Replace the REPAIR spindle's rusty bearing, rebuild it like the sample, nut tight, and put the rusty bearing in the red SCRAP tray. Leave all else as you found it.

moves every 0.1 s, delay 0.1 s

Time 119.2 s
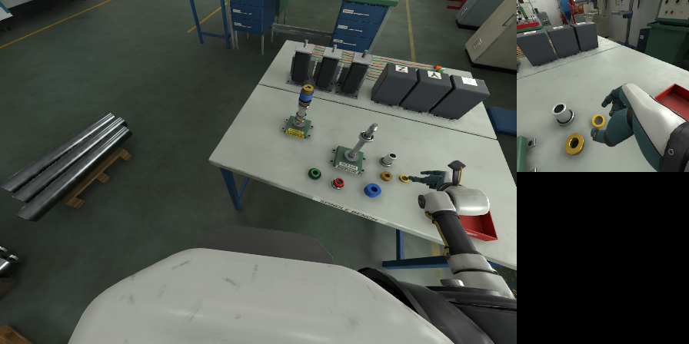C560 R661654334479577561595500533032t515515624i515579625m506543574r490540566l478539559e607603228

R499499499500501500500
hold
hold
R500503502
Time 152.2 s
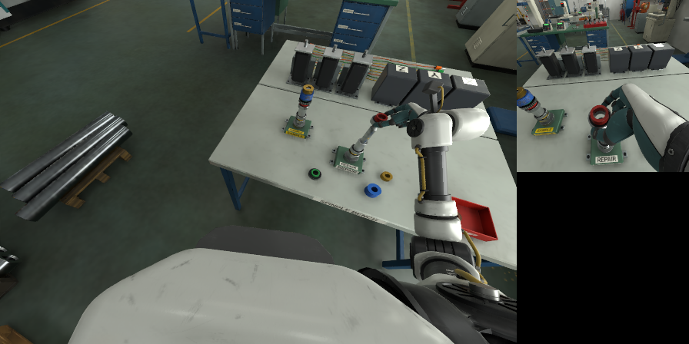C560 R607609366452577543567500574029t516517624i515576625m506545563r490543556l478542551e598608255

R500512498
R499514498
R499514499
R498511499
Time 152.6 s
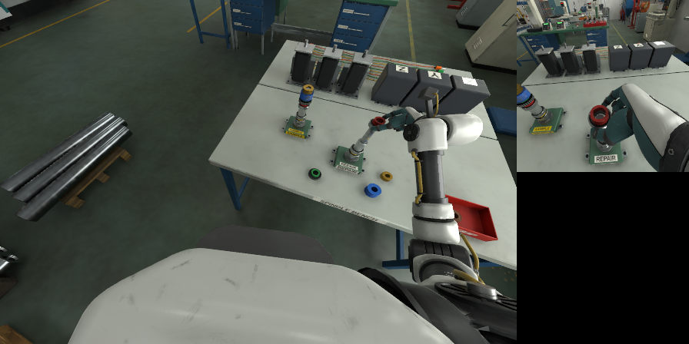C560 R608614366452577543567500574029t516517624i515576625m506545563r490543556l478542551e597609253

R498505499
Rt500525494
R499500499
hold
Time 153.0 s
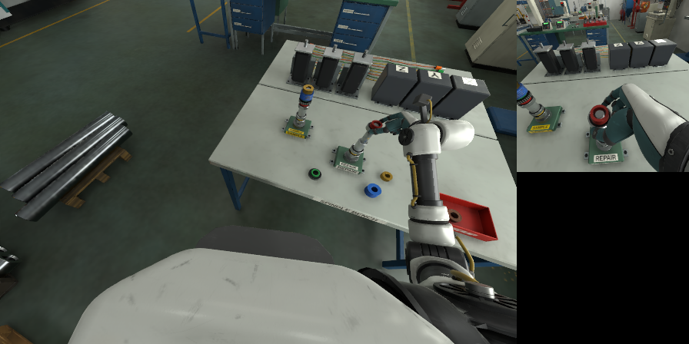C560 R608617366452577543567500574028t516517624i516576625m506545563r490543556l478542551e596610252

hold
R499501499
R499506499
R499513499
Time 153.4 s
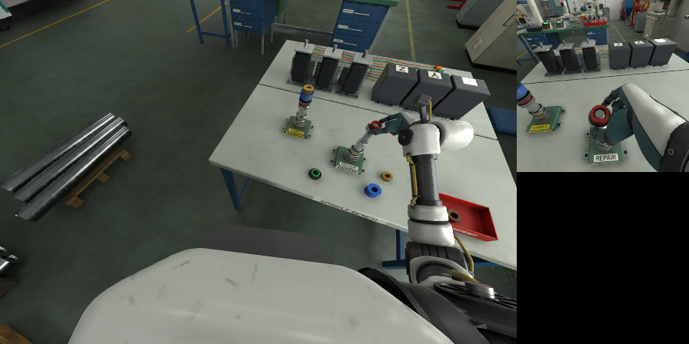C560 R608618366452577543567500574028t516517624i516576625m506545563r490543556l478542551e596611252

R499518499
R499521499
R499521499
R499516499
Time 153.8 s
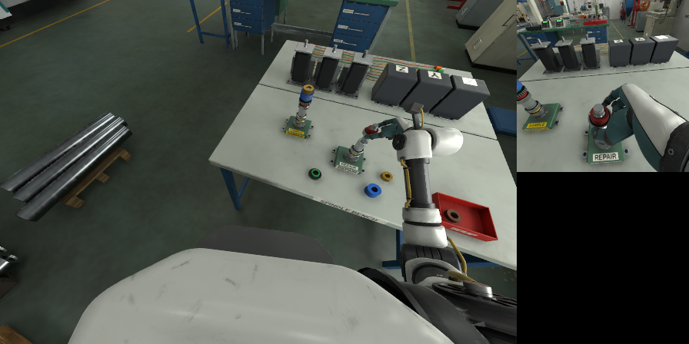C560 R608625366452577543567500574028t516517624i516576625m506545563r490543556l478542551e594613252

R499511499t501519496i502481496
Rt500506499i500493499
Rt500499500i500501500
Rt500497500i500503500
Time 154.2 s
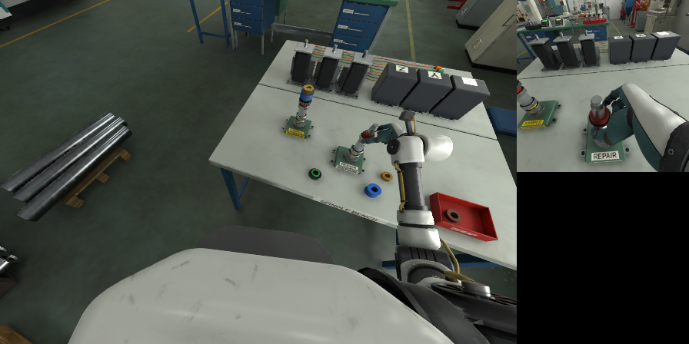C560 R608630366452577543567500574029t516517624i516576625m506545563r490543556l478542551e592614251

Rt499495500i500505500
R498498500t499495500i500505500m500499505r500498503l500498503
Rt499497500i499503500m500498507l501497505
Ri499500500m500499509r500498507l500499503
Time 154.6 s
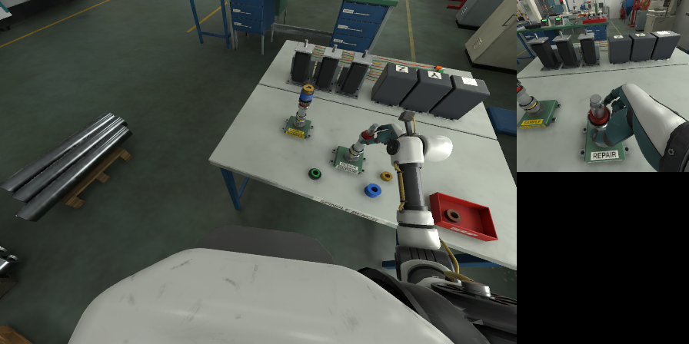C560 R608630366452577543567500574036t516512624i516582625m506545564r490543556l478542551e592614251

Rr500500504l501499505
R499496500t500501500m500501504r500499503
R499496500m500500502r500500502l501499504
Rr500500502l500500502
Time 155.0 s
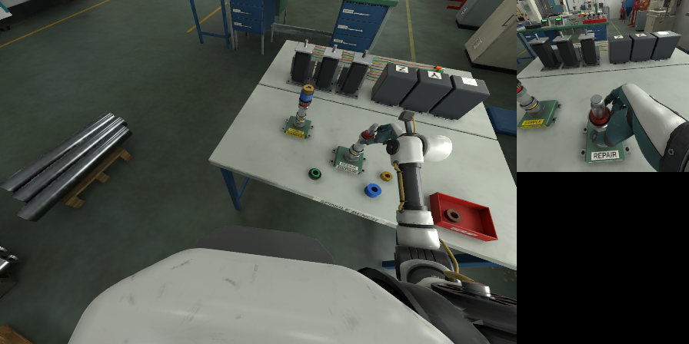C560 R608630366452577543567500574037t515511624i515582625m506544573r490541562l479539557e592614251

Rm500500501r500500502l500500502
Rr500500502
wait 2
R499494499
R499490499t500506500i500494500
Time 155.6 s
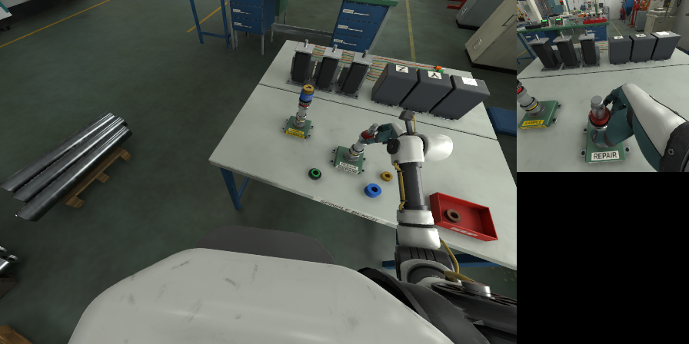C560 R608630366452577543567500574036t515512624i515582625m506544574r490541565l479539560e592614251

R500487499t500512500i500488500
R500489499i500488500
Rt499503500i500499500
Rt500506499i501492499m500500499l500500499
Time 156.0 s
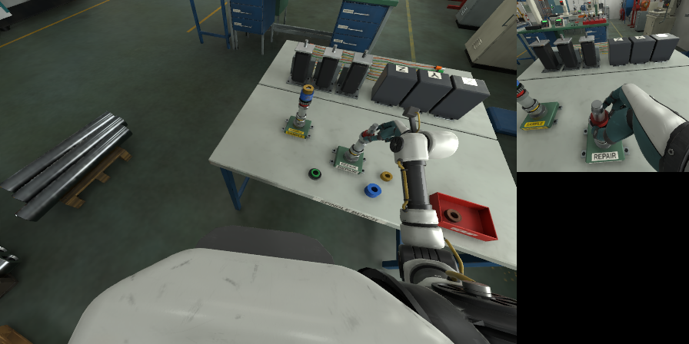C560 R608626366452577543567500574022t515521624i515572626m506544574r490541565l479539560e593613251

R498502499502500498500t501516496i502482495m500500497r500500497l500500497
R498506499503500497500t503527492i504471491l501500497
R498511498t503527492m500500497r500500497
R499516499t501527492i504473491m500500497r500500497l501501498
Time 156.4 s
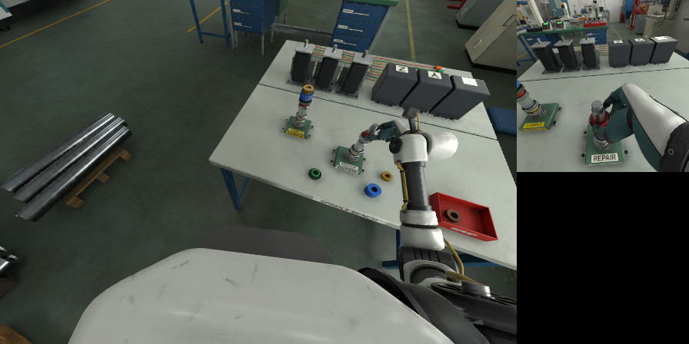C560 R608626366454577545567497574018t516523624i515569625m506544572r490541563l478539557e593614250

R499520499500500499500m500500497l501501498
R498525500500500499500t499527492m500500497r500500497l500500498
R498528500501500498500m500500497r500500497l500500498
R498529500502500497500
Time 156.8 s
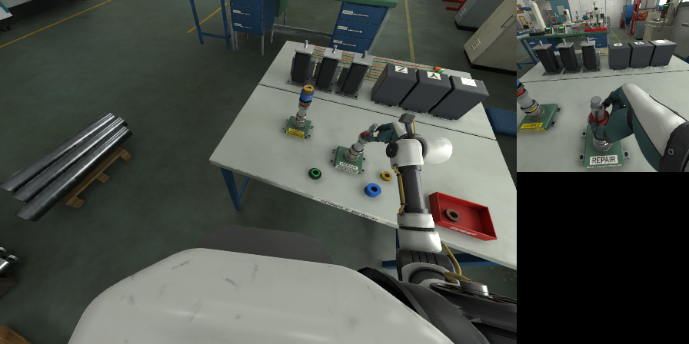C560 R609629366455576547566493574017t520524624i516569625m507544568r490541561l479540555e593615250

R498527500503500495500m500500497r500501497l500501498
R497526500503501495500
R497526501
Rt492525492m500501498r499501499l500501498
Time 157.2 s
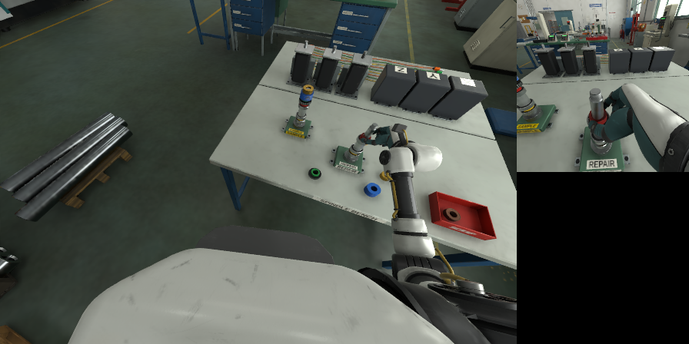C559 R609632367459574553565483574016t526526623i516569625m507544565r490541557l479541553e591617248

hold
hold
R498520502493501502500t495512497i501485496
R498516502491501504500t499500500i500500501m500499501r501500500l500499501
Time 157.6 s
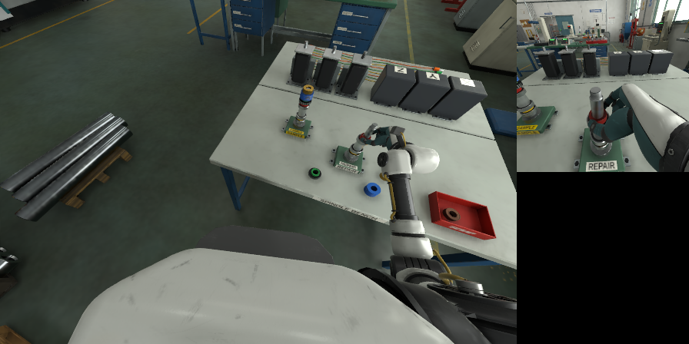C559 R609632367460574554565482573016t527526623i516570625m507545563r490542556l478542551e590617249

R498511503490501505500t500498500i500502500
R498506502490500506500t501497500i500505501
R497500502491500506500t498491500i499512500m500500503r500499502l501500502
R498492500493500506500t492480501i498524500m500500506r499499504l501498503
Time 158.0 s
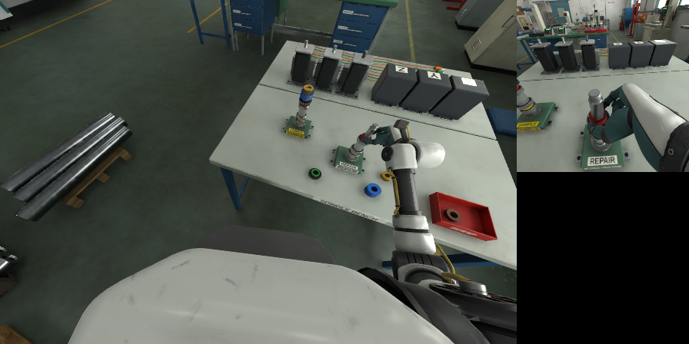C560 R609632366456576547566493574021t527521623i517570625m507544564r491542557l478541552e591616249

R503488495495500504500t489480500i498527499m500500506l501499505
R510485489t491489500i499513499m500500506r500499506
R520488479t495498500i500501500m500500505l500500502
R529492471i500495501r500499504l500500502
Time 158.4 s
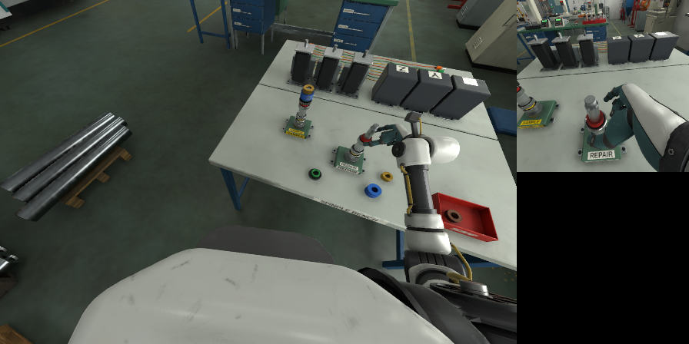C560 R611629363452577543567500574052t517503624i515595624m507544571r490540562l479539557e595612248

R533494467l500500502
R529496468500499500500t499500500r500500502
R512501474500498500500i500499500l500500502
R494507480500497500500
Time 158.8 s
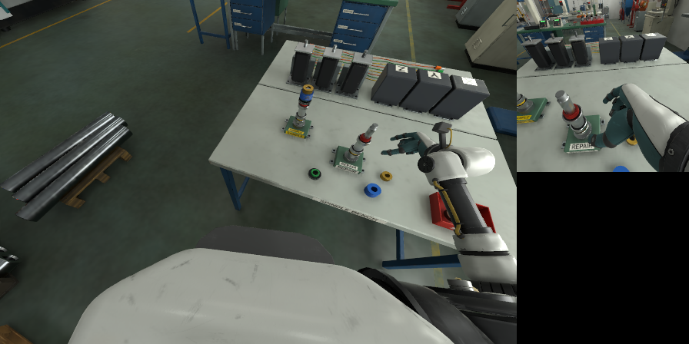C560 R623627351452577542566500575048t515504624i515590625m507544574r490540566l478539559e610599234

R472514487500495500500
R458519492500494500500
R449522496500494500500
R447524496500494500500
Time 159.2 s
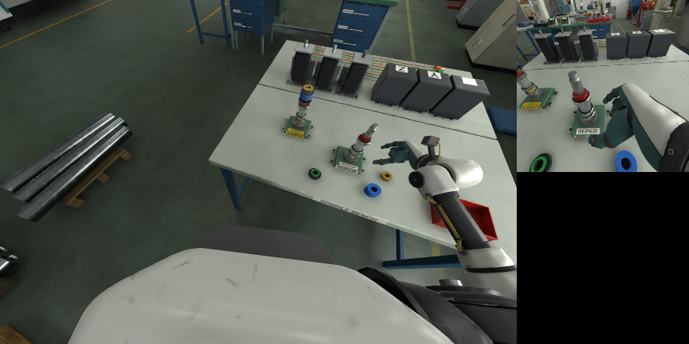C560 R612634346449577539561500579048t515504624i515590625m507544574r490540566l478539560e611597227

R447524496500493500500
R447524496500493500500
R447523496500493500500
R447523496500493500500
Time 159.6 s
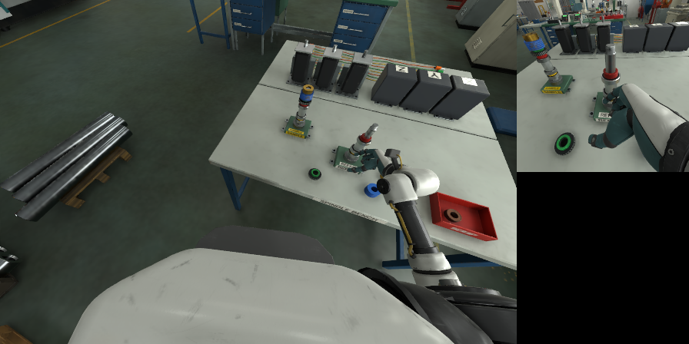C560 R591644344446577535554500584048t515504624i515590625m507544574r490540566l478539560e596613226

R450521496500494500500
R454520497499494500500
R465515497
R477509499500497500500
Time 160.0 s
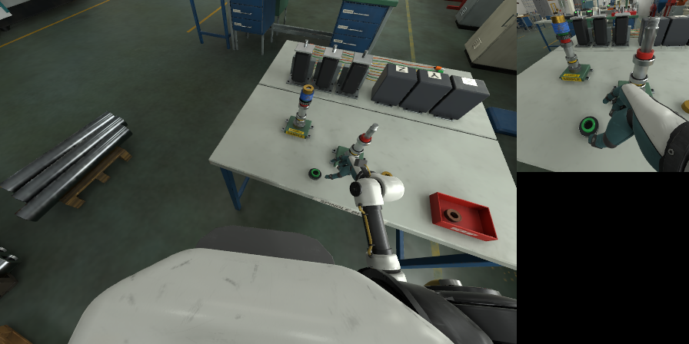C560 R572652342443577530547500588048t515504624i515590625m507544574r490540566l478539560e576626227

R489504499
R496501500
hold
hold
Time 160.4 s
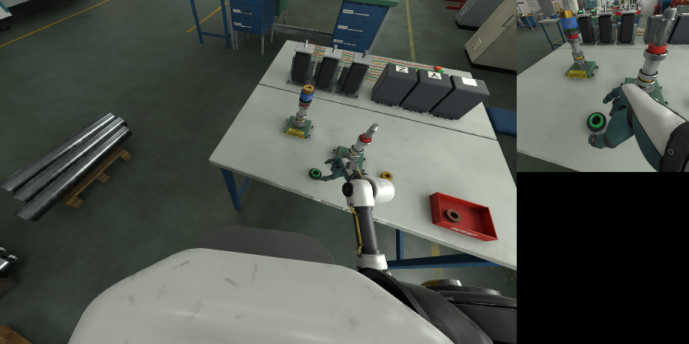C560 R568654342443577529545500589048t515504624i515590625m507544574r490540566l478539560e570628227

hold
hold
hold
R499499501
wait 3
R498504503
R497510505
R496519509
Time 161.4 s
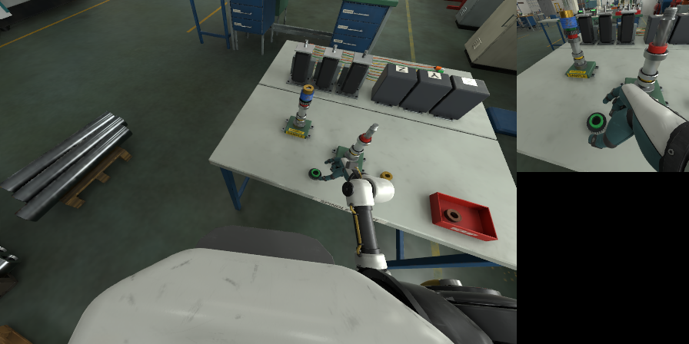C560 R568655343443577529545500589048t515504624i515590625m507544574r490540566l478539560e569628228

R495524511
R494527511
R494525507
R494520504
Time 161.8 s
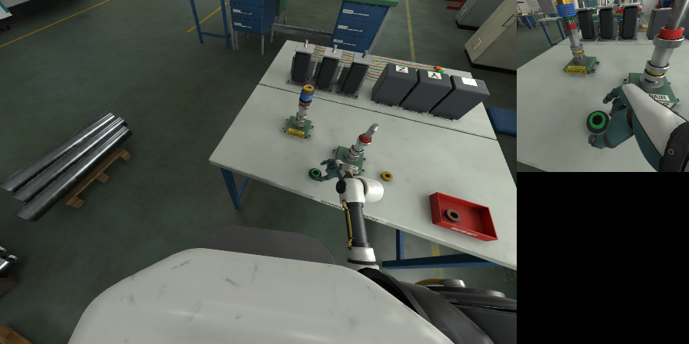C560 R567664346442577529545500589048t515504624i515590625m507544574r490540566l478539560e564630232

R495514502
R497507501
hold
hold
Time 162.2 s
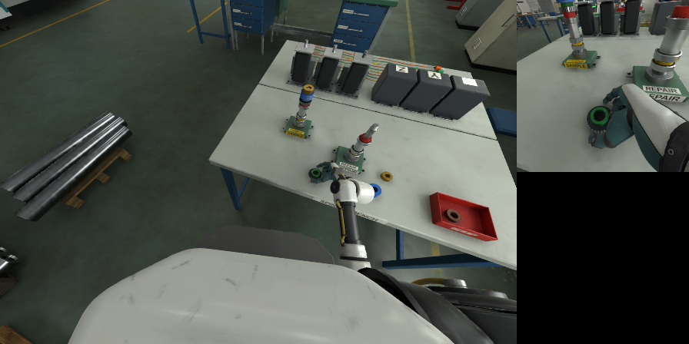C560 R565671347443577529545500589048t515504624i515590625m507544574r490540566l478539560e561631234

Rt500507500i500493500
Rt500513500i500487500
hold
Rt500511500
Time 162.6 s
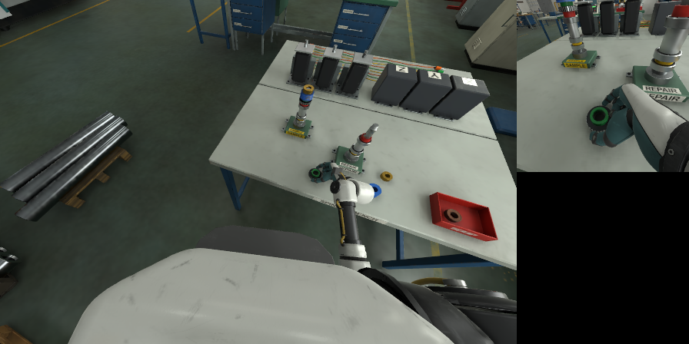C560 R565671348443577529545500589036t515511624i515581625m507544574r490540566l478539560e561631234

Rt500505500i500494500r500500499l501500499
Rt501516498i502483498m500500497r500500497l501500497
Rt502526495i503473494
Rt502527495i503473494m500500497r500500497
Rt502530493i503470492m500500497r500500497l501500498
Rm500500497l501500498
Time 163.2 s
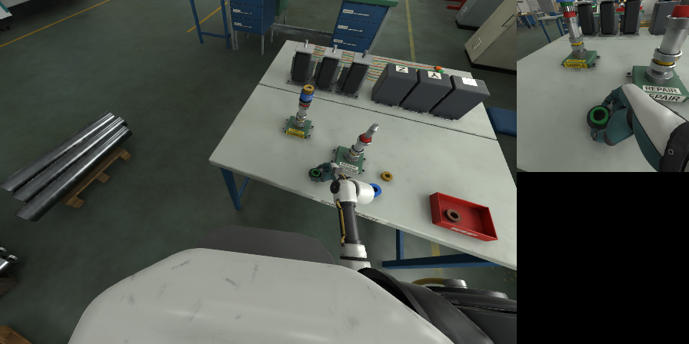C560 R565671347443577529545500589032t515514625i515578625m507544571r490540563l479539557e561631234

Rm500500497r500500497l500500498
Rm500500497r500500497l500500498
hold
Rm500500497r500501497l500501498
R499495500
R499488500
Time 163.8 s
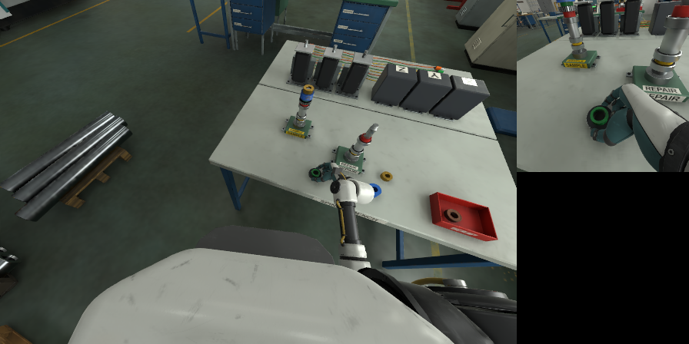C560 R565671347443577529545500589031t515515625i515578625m507544566r491540559l479540554e561631234

R500476501m500501498r499501499l500501498
R501463502
R505452503500501500500
R510447505500502500500r500501499l500501499
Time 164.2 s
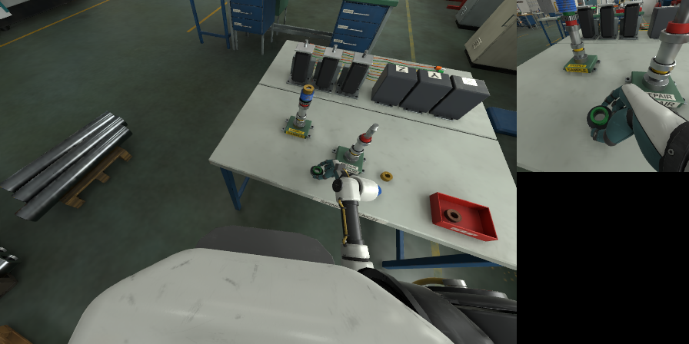C560 R566663348443577529545500589032t515515625i515578625m507545563r490541557l478541551e562630233

R516445507500504500500
R520445509500505500500
R523446510500505500500
R524446511500505500500
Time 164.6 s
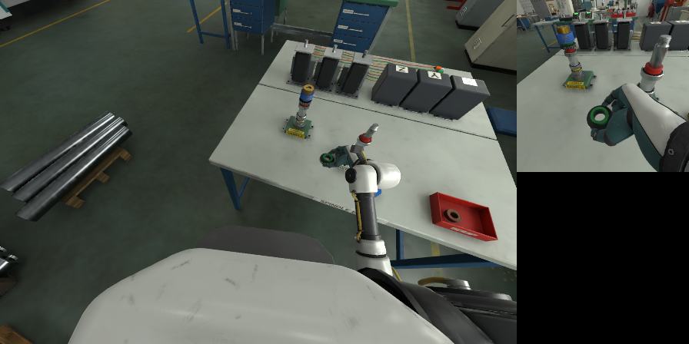C560 R572642350444577532550500587032t515515625i515578625m507545563r490542556l478542551e572627237

R524447511500505500500
R524447511500505500500
R526449512500506500500
R531453514500506499500
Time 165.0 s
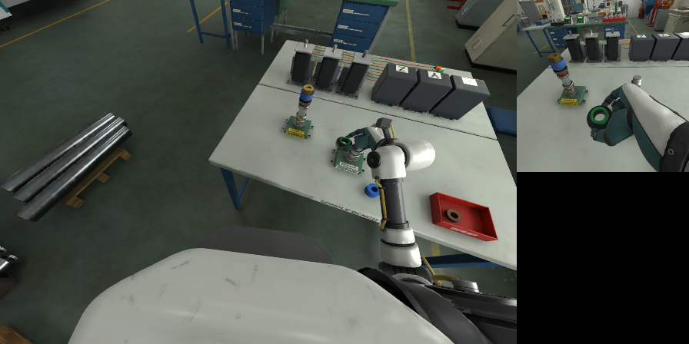C560 R581622355447577536556500583032t515515625i515578625m507545563r490542556l478542551e585620244

R536462516500506499500
R540469518500506500500
R540481517501506500500
R536493515501505500500
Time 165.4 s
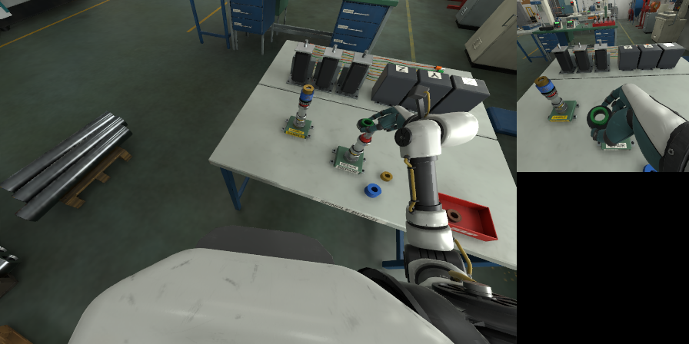C560 R596606361450577540562500578032t515515625i515578625m507545563r490542556l478542551e596610252

R526504511500504500500
R514510506
R503511501
hold
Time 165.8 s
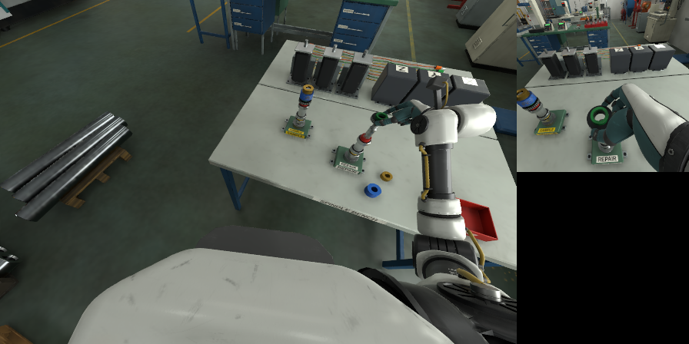C560 R607607366452577542566501575032t515515625i515578625m507545563r490542556l478542551e598607256

hold
R499497499
hold
hold
hold
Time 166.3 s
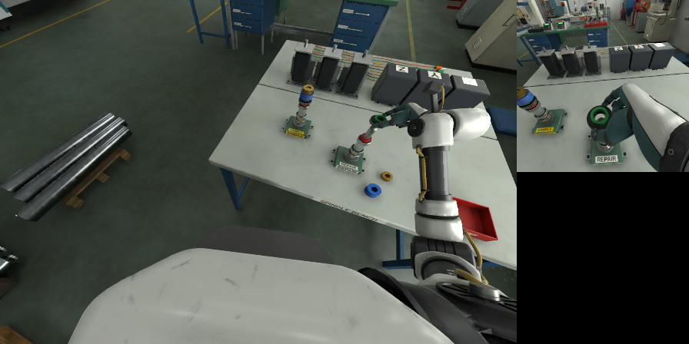C560 R608609366452577542566500575032t515515625i515578625m507545563r490542556l478542551e598608255

hold
R498497498
hold
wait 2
R500502499
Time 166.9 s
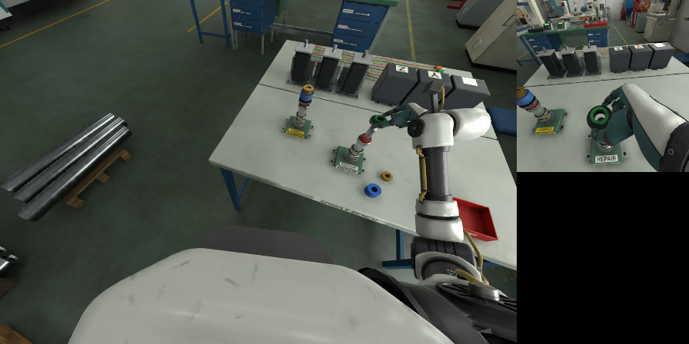C560 R607609366452577542566500575032t515515625i515578625m507545563r490542556l478542551e598608255

R500507498
R500513498
R499514499
R499514499
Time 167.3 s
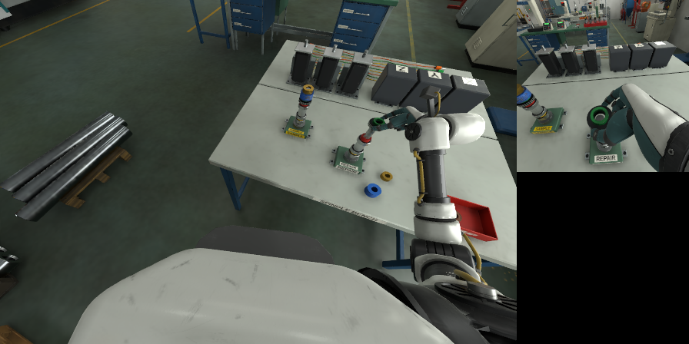C560 R608613366452577542566500575032t515515625i515578625m507545563r490542556l478542551e598608254

R499511499
hold
R499501499
hold
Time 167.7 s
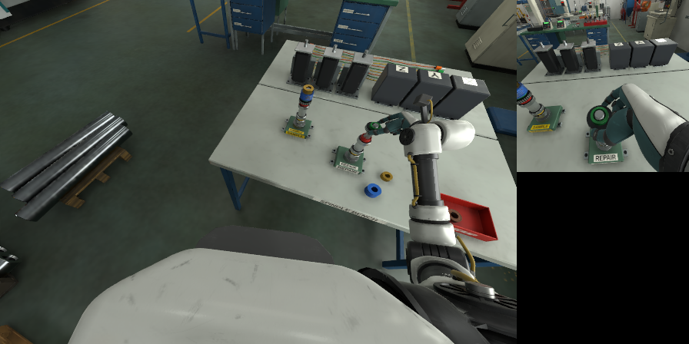C560 R608617366452577542566500575032t515515625i515578625m507545563r490542556l478542551e597610252

hold
hold
R499503499
R499508499
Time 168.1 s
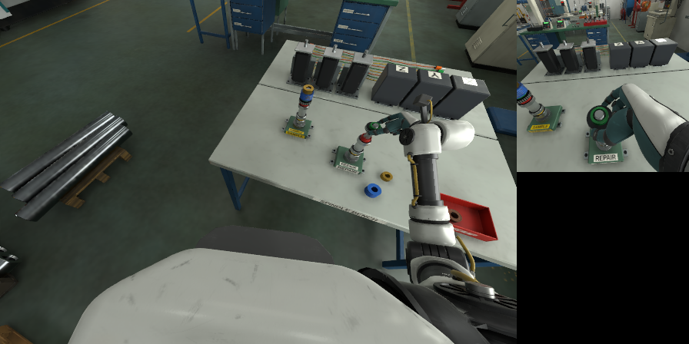C560 R608618366452577542566500575032t515515625i515578625m507545563r490542556l478542551e596610252

R499516499
R499519499
R499517499
R499512499t501523496i503477496r500501500
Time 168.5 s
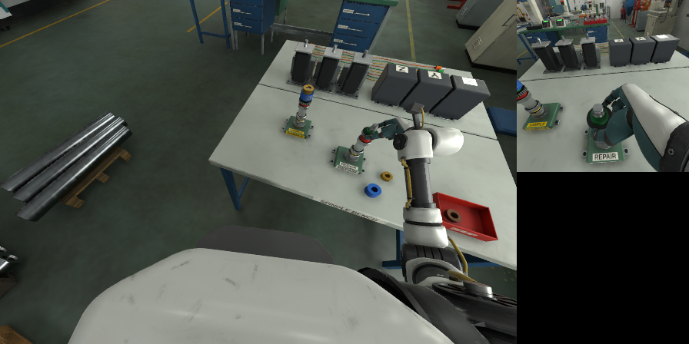C560 R608625366452577542566501575032t515515625i515578625m507545563r490542556l478542551e594612252

Rt500508499i501492499
Rt500499500i500501500r500499500
Rt500497500i499503500r500499500
Rt500495500i500505500
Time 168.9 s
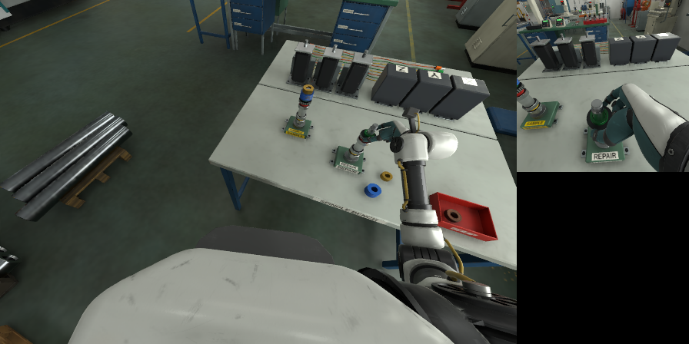C560 R608627366452577543566500575034t515513625i515580625m507545563r490542556l478542551e593613251

Rt500488500i500512500m500499505r500499504l500498504
Rt500490500i500509500m500498507l500499503
Rt500494500i500505500m500499509r500499507l501498506
R498498500t500500499l500499502
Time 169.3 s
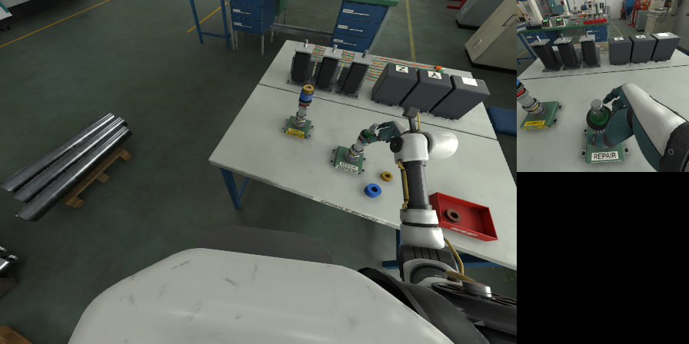C560 R608627366452577542566500575049t515503625i515590626m507543568r490541560l478541553e593613251

R498497500t500501500m500501504r500500504l501498503
R498496500t500501500l501499503
Rr500500502
Rr500500502
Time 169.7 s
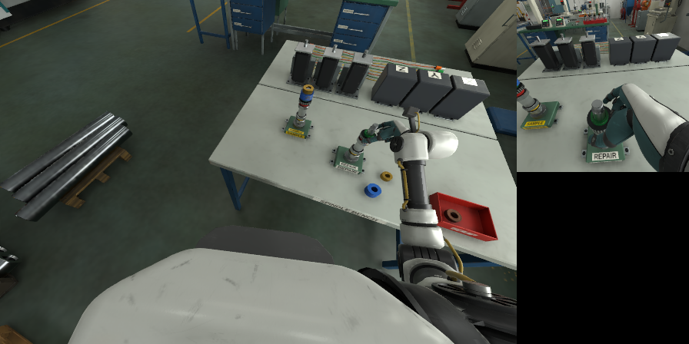C560 R608627366452577542566500575049t515503624i515590626m507544573r490540564l479539558e593613251

Rm500500501l500500501
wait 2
R504499495
R510500490
R519502481500500499500
R525504473500500499500
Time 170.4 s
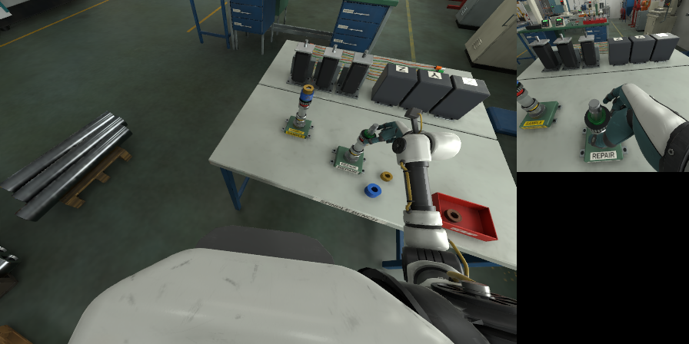C560 R610627364452577542567500575049t515504625i515590626m507544574r490540566l479539559e596612249

R527509465497500496500t500507500i500493500m500500499r500500499l500501500
R522513463493500493500t501500500i501500500m499500500r499500500
R513517463490500489500t501510500i501491500m500500498r500500499l500501499
R504518467488500486500t500497500i500503500m500500501r500500501l500500501
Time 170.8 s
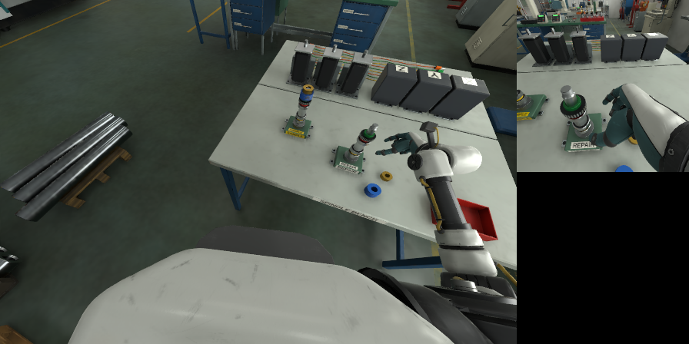C560 R620631352456581539567500575043t515507625i515586626m506544574r490540565l479539559e606603236

R498520469487500485500
R496521471486500485500m500500501
R496522471486500485500
R496522471487500485500
